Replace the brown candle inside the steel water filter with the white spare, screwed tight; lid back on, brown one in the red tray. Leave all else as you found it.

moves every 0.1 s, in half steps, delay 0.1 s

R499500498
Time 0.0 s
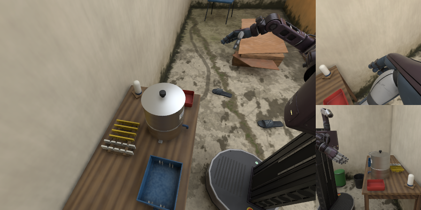C550 R589616445430563466464510593080t513490603i518589604m503590605r489590602l476588586e686618420

R499496498
R499486498e500486500
R498470497e500470500
R498456497e500458500
R498446497e497454502
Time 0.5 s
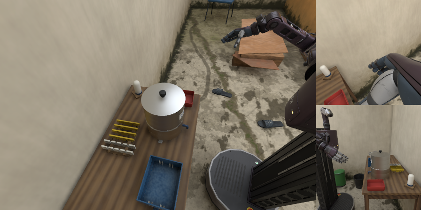C550 R589614445430563466464510593080t513490603i518589604m503590605r489590602l476588586e686615420

R499444498e497452502
R499450498e500452500
R499452498e502454499
R499454498e500454500
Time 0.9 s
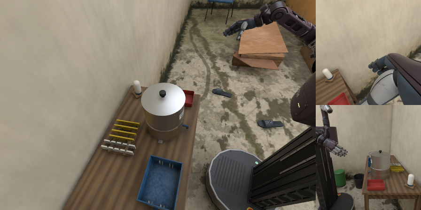C550 R589603445430563466464510593080t513490603i518589604m503590605r489590602l476588586e686606420

R499456498e500458500
R498460497e500460500
R498462497e500462497
R498456497e500458497
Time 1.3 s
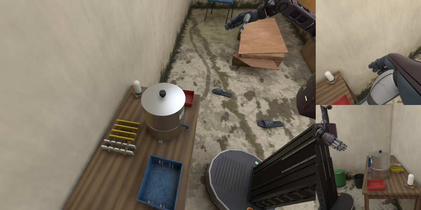C550 R589595445430563466464510593080t513490603i518589604m503590605r489590602l476588586e686597420

R499454498e500454497
R499452498e502452499
R499460498e503456498
R499470498e502466496
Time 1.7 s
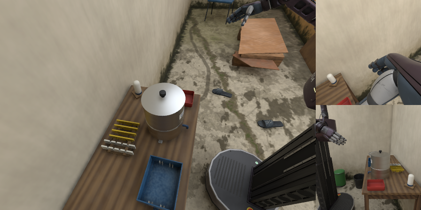C550 R589586445430563466464510593080t513490603i518589604m503590605r489590602l476588586e686588420

Re502482496
hold
hold
hold
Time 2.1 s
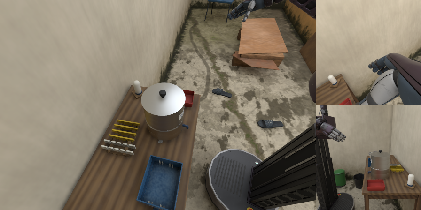C550 R589582445430563466464510593080t513490603i518589604m503590605r489590602l476588586e686584420

hold
hold
R498498497 B504503500
B512508499
B523514499
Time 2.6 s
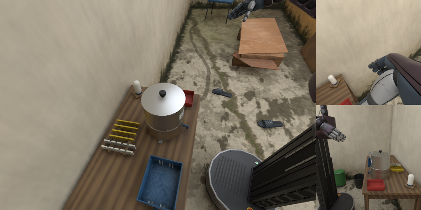C550 R589582445430563466464510593080t513490603i518589604m503590605r489590602l476588586e686584420

B533520498
B541525498
B548530497
B553533497
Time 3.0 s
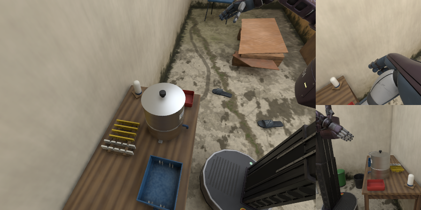C550 R575582445430563466464510593080t513490603i518589604m503590605r489590602l476588586e672583419

B557536497
B559537497
B560537497
B559536496
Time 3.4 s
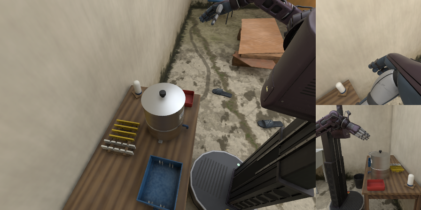C550 R549582444429563467465510593080t513490603i518589604m503590605r489590602l476588586e646584417

B555534497
B550531497
B543527498
B536522498
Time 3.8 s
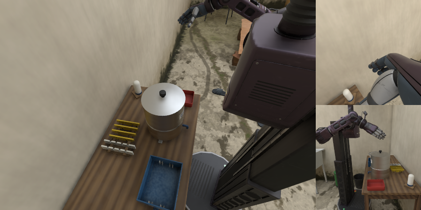C550 R522582443429563467466510593080t513490603i518589604m503590605r489590602l476588586e620584416

B527517498
B517511499
hold
hold
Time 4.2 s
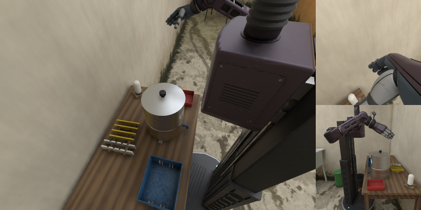C550 R509582443429563468466510594080t513490603i518589604m503590605r489590602l476588586e606584415

hold
hold
hold
hold
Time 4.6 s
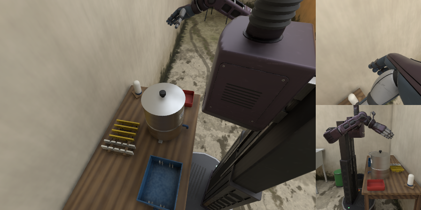C550 R510582443429562468466510594080t513490603i518589604m503590605r489590602l476588586e606584415

R496500498 E500507
E500526
E500546
E500552
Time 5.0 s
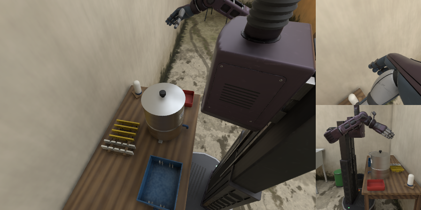C550 R510582443429563468466510594080t513490603i518589604m503590605r489590602l476588586e606584415

E500539
hold
hold
hold
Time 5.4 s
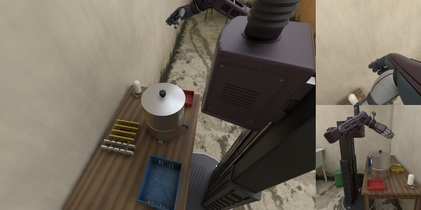C550 R510582443429563468466510594080t513490603i518589604m503590605r489590602l476588586e606584415

hold
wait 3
R495502494500498500500
R488508486502494499500
R478516474503486497500e488508505
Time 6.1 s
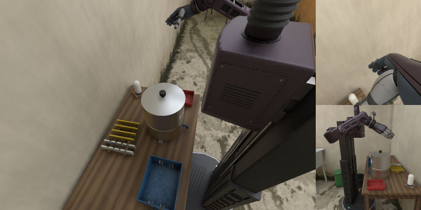C550 R509583442429563467465510593080t513490603i518589604m503590605r489590602l476588586e606584415

R466524460503478497500e482512507
R458530447502472496500e478514511
R453536435505466496500e473514512
R451540424506458495500e470512515
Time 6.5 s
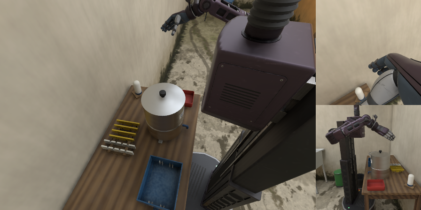C550 R503588434437565458452509587080t513490603i518589604m503590605r489590602l476588586e603585416

R451542414507454496500e466512516
R453544404510450497500e465510517
R458544397512448498500e465510517
R465542393510448499500e462506517
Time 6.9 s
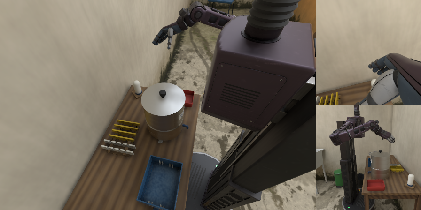C550 R494596417454569445427506568080t513490603i518589604m503590605r489590602l476588586e597587420

R473540397509448498500e460504518
R483538399510450499500e465500517
R491536406508452501500e469496516
R499532412508456501500e472494513
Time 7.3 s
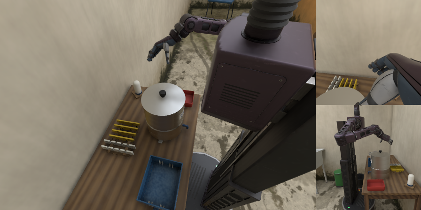C550 R491604397475574437408502540080t513490603i518589604m503590605r489590602l476588586e589588423

R505528422507460502500e476492512
R508524435507466502500e481492511
R509522448506470500500e485494510
R509516461503478500500e488490508
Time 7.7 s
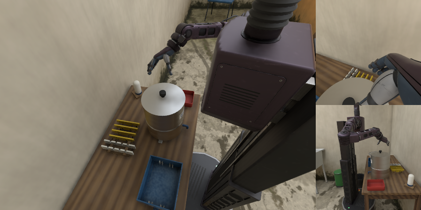C550 R492610383491577437401500515080t513490603i518589604m503590605r489590602l476588586e584587425

R507510471503484500500e491492505
R504504483
hold
hold
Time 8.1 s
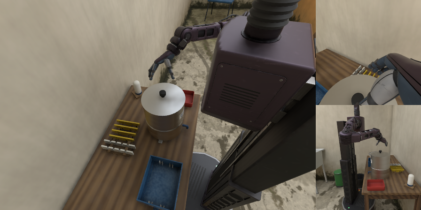C550 R494612378497578437400500505080t513490603i518589604m503590605r489590602l476588586e581586427

hold
hold
hold
R499500496
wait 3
R498516491t500507501i500492501m500492500r500492500l500494503
R500532487t500512501i500488501m500488500r500488500l500491504
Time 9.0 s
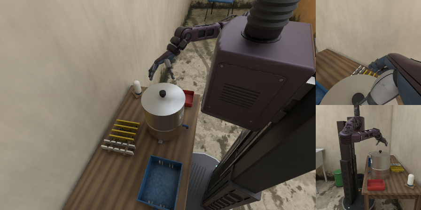C550 R494612378497578437400500505080t513490603i518589604m503590605r489590602l476588586e581586426

R500544484t500512501i500487501m500488500r500488500l500492504
R500544484t500512500i500489500m500488500r500488500l500494503
R501546483t500512500i500489500m500488500r500488500l501489502
R501544483t500502500i500501500m500499500r500495500l501493502
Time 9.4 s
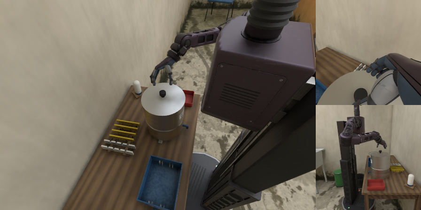C550 R494619376497578437400500505059t513503605i518574606m503576605r490576602l476579590e582590425

R500542487t500509500i500497500m500498500r500495500l500493500
R499538490t500504500i500496500m500496500r500497500l500496500
R499532496t500503500i500497500m500495500
R499524496m500498500l500499500
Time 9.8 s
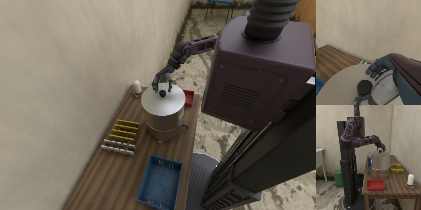C550 R494628373497578437400500505045t513512605i518569606m503570605r490568602l477569592e582595422

R499514498t500509499i500496499m500498499
Rt500500499i500500499m500499500
Rt500508499i500495500m500497500
R500500497t500504500i500494500m500495500r500494500l500495500
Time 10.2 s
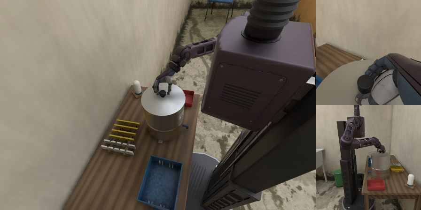C550 R494631373497578437400500505037t513517604i518566605m503567605r490567602l477568592e582596421

Rt500509500i500488500m500488500r500488500l500489500
Rt500501500i500499500m500499500r500493500l500494500
Rt500505499i500498500m500500499
Rt501514496i500495498m500499498r500503500l500501500
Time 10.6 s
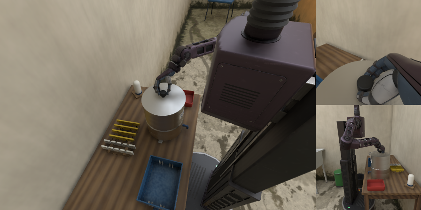C550 R494631373497578437400500505027t513520604i518560606m503560606r490558602l477560592e582596421

Rt502519495i500491498m500497499
Rt501510498i500495499m500498500r500501500
Rt501511497i499491498m500495499r500497500l500497500
Rr500496500
Rt501512497i499490498m500494499l500497500
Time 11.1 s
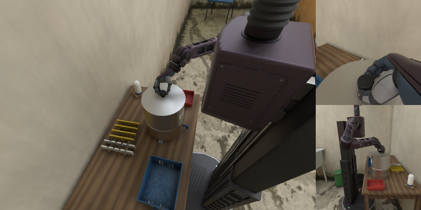C550 R494631373497578437400500505025t513523604i518561605m503562605r490559602l477560592e582596421

Rt501513497i500490498
Rt501514496r499500500
R499492498r500499500
R499480498500498500500t501515496i499490498
R496460493503494500500t502516495
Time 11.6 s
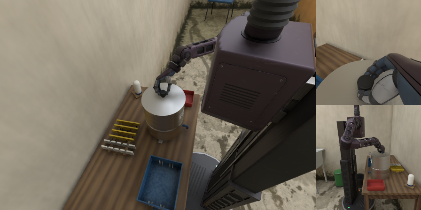C550 R494631373497578437400500505025t513523604i518560605m503561605r489556602l477557592e582596421

R493442482506488500500i499489497m501494498
R485440458506482500500t502518494i500488497m501493498r500499500l500499500
R475458427503480500500t502519494i500487497
R467480399502478499500
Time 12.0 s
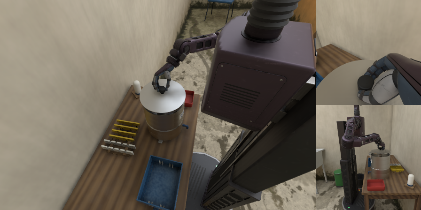C550 R494622370501580439400500498025t512523604i518560605m503561605r490555602l477557592e578595423

R463492385500478500500
R462496380500478500500t503519494
R463498382500480500500
R463498382500480500500e387536446
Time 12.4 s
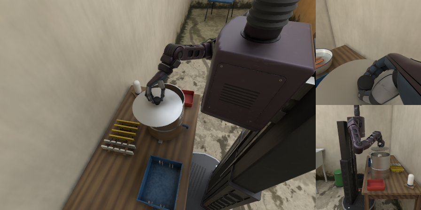C550 R487619349510580441401500483025t512523604i518560605m503561605r490554602l477556592e557609416

R465498381500478500500e387518446
R466504382500480500500e394504448
R470512381498486501500e407506440
R484530388498496501500e441524430
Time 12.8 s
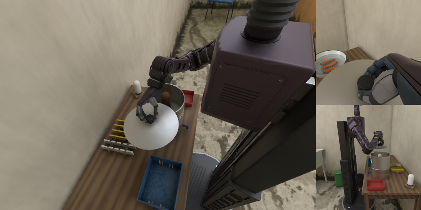C550 R480619326519580443405501469025t512523604i518560605m503561605r490554602l477556592e534614405

R500550395500506500500
R515570406500518500500
R527586417500528500500
R533594428498534501500
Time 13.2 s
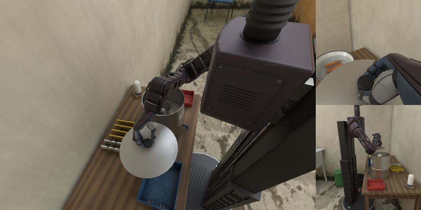C550 R479628306518580443404501471025t512523604i518560605m503561605r490554602l477556592e528621390

R535598436500536500500
R530600446500536500500
R525604458500538500500
R516606473500538500500e590522437
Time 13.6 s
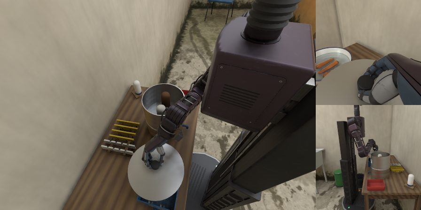C550 R484647292504580440400500493025t512523604i518560605m503561605r490554602l477556592e544633373

R512606487500536500500e580512443
R509594498500530500500t504519494i499488497m500493498e563506454
R507574502500522500500e546502464
R504554502498512501500
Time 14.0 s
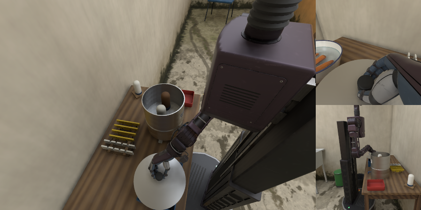C550 R486666288490580440401500517025t512523604i518560605m503561605r490554602l477556592e559636361

R501538502498506501500
R500526503
hold
hold
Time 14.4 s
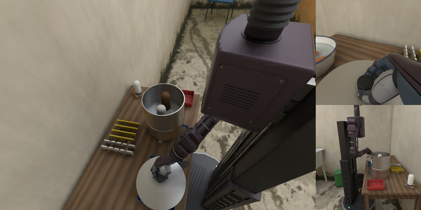C550 R487675289486579440403500522024t514523604i518560605m503560605r490554602l477556592e563636358

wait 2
Rt501515496i499491498m500495499
R500498500t500505499i500497500m500498500
R500482500t500499500i500501500m500501500r500501500l500501500
R498464501499498498500t500497500i500503500m500503500r500504500l500504500
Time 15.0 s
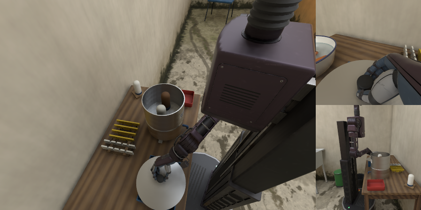C550 R487675289486579440403500522025t514522604i518560605m503560605r490554602l477556592e563636358

R496446517500488500500t500495500i500505500m500505500r500506500l500506500
R497438537503476500500t500481500i500516500m500516500r500516500l500519499
R498426554506462500500t499482500i500514500m500513500r500515501l499518499e434484608
R498414562506454498500r500513500l500513498e414468625
